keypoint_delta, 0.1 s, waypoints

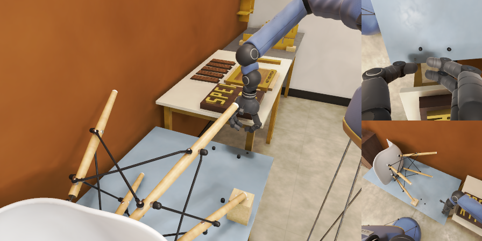R 286 715 1112, -2 100 8, -84 -6 54, 15, tips 0 -20 159, 15 18 160, -15 18 160. Base. Camera 889, 0 51 86, 100 0 0

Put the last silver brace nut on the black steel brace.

R538602537518497489511502495t500500500i500500500m500500500 B500500500
